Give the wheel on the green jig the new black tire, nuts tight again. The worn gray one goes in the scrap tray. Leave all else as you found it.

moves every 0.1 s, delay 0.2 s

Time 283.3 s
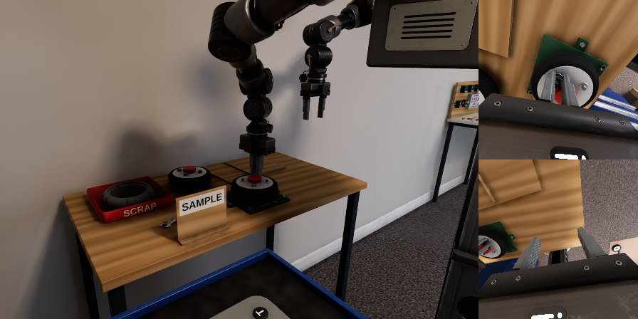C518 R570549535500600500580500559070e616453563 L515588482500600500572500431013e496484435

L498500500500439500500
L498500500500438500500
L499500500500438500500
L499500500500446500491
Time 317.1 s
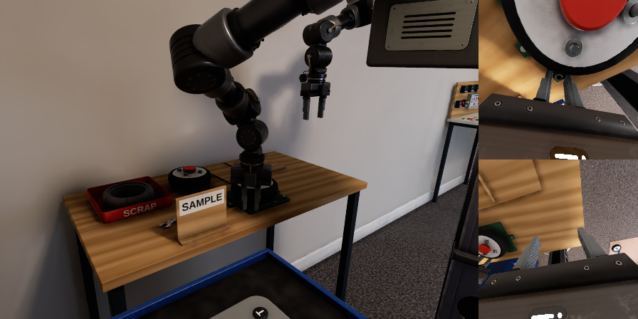C518 R570549535500600500580500559070e616453563 L509600448500600500599500486023e480499404

hold
hold
hold
hold
hold
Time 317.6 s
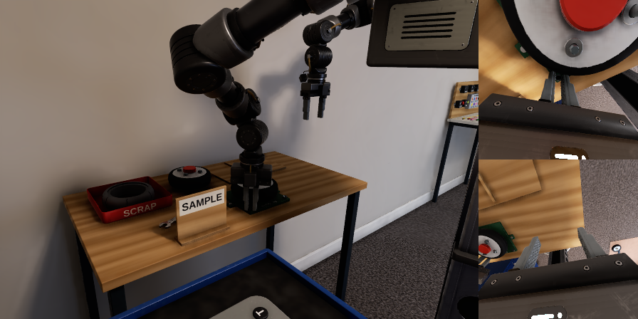C518 R570549535500600500580500559070e616453563 L509600448500600500599500486012e480499404

hold
L500487500
L501473500
L500457501500499500500e487473503
L501451503499497499500e488469506
L501463510499490499500e495477511
L503481517499484500500
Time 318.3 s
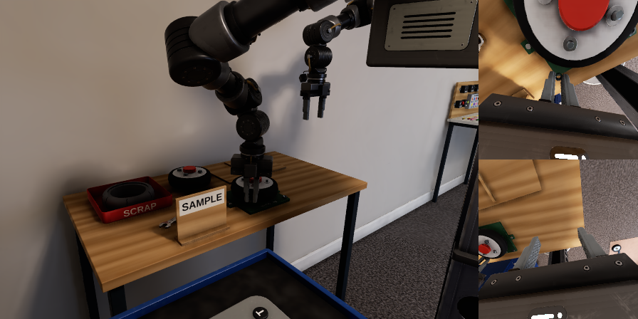C518 R570549535500600500580500559070e616453563 L510591448500600501599500486012e478494404

L504495522500480500500e508497519
L504499522500479500500e508493521
L503500521500479500500e508494519
L503499519500481500500
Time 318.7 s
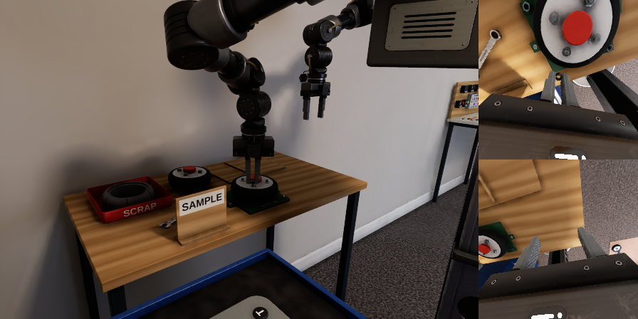C518 R570549535500600500580500559070e616453563 L511581454500600500600500504012e477488409

L503499515501485500500
L503499511501490500500
L501500505500495500500
L500500502500498500500
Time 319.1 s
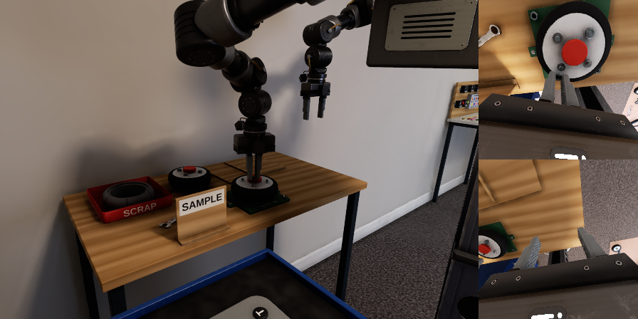C518 R570549535500600500580500559070e616453563 L512581461500600500596500529012e481487416

hold
hold
hold
L500507500
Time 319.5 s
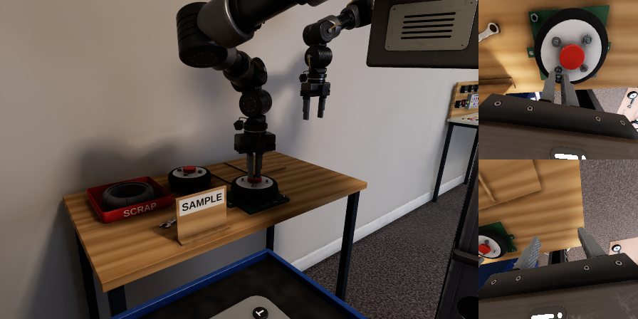C518 R570549535500600500580500559070e616453563 L512581463500600500594500534012e481487416

L499513500
L500515500
L500510500
L500505500
hold
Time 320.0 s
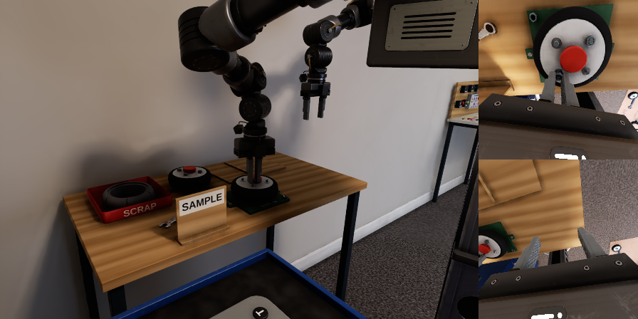C518 R570549535500600500580500559070e617453563 L512584463500600500594500534012e482490416

L500500500
hold
hold
hold
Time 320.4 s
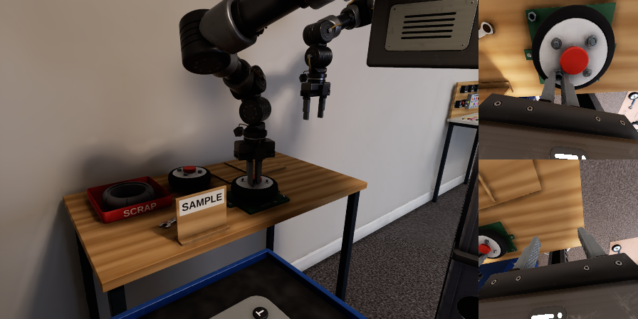C518 R570549535500600500580500559070e617453563 L512586462500600500594500534012e483491416

hold
L500501500
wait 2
L500501500500520500507
L499501500500541500500e500489508
L499501500500554500500
L499501500500555500500
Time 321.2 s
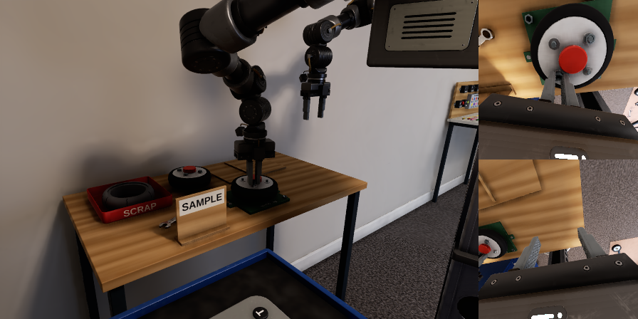C518 R570549535500600500580500559070e617453563 L512586463500600500598500519012e483490417

L499501500500555500500e501485510
L499501500500549500510
L499501500500512501506
L500501500500471501500
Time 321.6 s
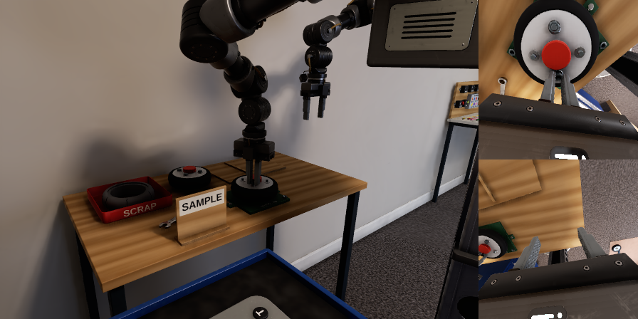C518 R570549535500600500580500559070e616453563 L512586463500600500586500448019e482485420

L501501499500444500500
L501501499500439500500e500516491
L501501499500438500500
L501501500500446500491
